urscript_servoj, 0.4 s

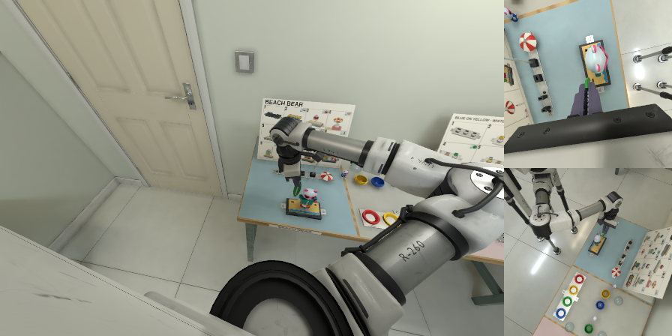R joints 51 106 -93 121 -88 96 149, 661 -7 937, 5 -33 -94, -99 -16 1, 4. Torso joints 632. Base. Head 19 47. Camera 245 26 1423, 65 22 -73, 32 -95 0
servoj([0.8942, 1.8422, -1.6282, 2.1062, -1.5331, 1.6833, 2.6034])
rq_move(245)
set_torso([0.632])
set_base([0.000, 0.000, 0.0000])
set_head([0.3295, 0.8189])

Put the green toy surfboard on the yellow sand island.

servoj([0.8910, 1.8154, -1.6743, 2.1335, -1.5708, 1.6576, 2.6367])
rq_move(255)
